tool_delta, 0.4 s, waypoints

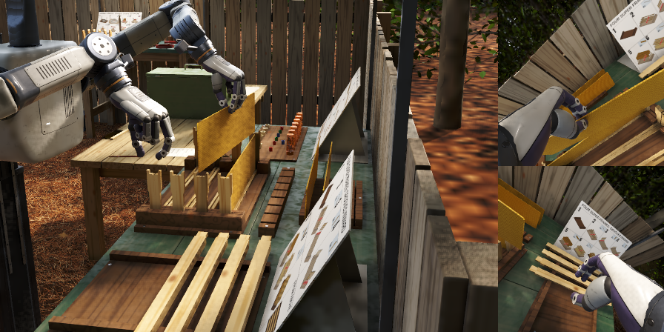R -202 351 1200, 0 100 0, 96 0 -30, 29, tips 15 24 125, 24 69 126, 6 68 125, -10 40 66, -21 39 59. L -51 337 1551, 6 100 -2, -97 6 26, 0, tips 15 -40 124, 23 -51 125, 7 -52 124, -9 -40 61, -20 -38 55. Base. Camera 603, 0 30 95, 100 0 0

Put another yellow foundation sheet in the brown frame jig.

R501498499500500500499t500500500i500500500m500501500r500500500l500500500 L499502499500500500500t502482493i497510496m498507496r500500500l500500500 B478498570
